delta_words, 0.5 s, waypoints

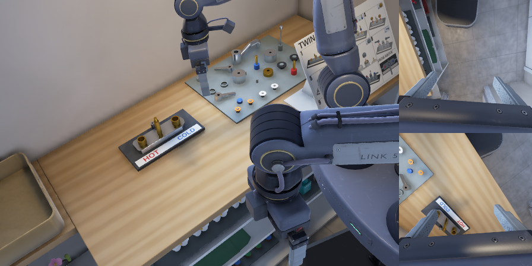R -78 657 850, 4 100 -8, 5 -9 -99, 110. L 47 592 339, 0 100 0, 35 0 -94, 110. Base. Camera 974, -10 71 70, 99 14 0

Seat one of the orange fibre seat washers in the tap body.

R right 70 down 79 away 162 tipaway 2 cw 18 tipleft 1 L right 0 tipaway 0 B500500500
